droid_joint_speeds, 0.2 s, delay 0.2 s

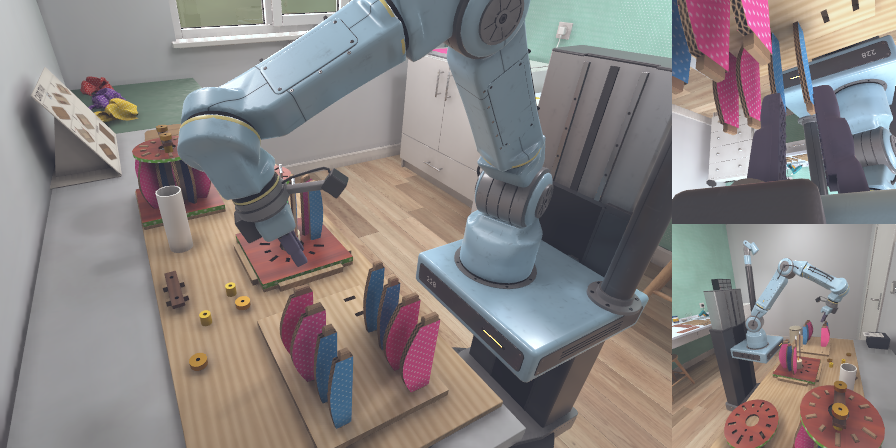R joints -19 32 -24 89 -17 103 -28, 522 47 211, -38 8 -92, -22 -97 1, 18. Torso joints 447. Base. Camera 677 475 540, -38 -76 -53, -89 45 0

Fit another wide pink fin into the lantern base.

[-0.02, 0.06, 0.04, -0.01, -0.02, -0.06, -0.06, 0.75, 0.000, 0.000, 0.000, 0.00]
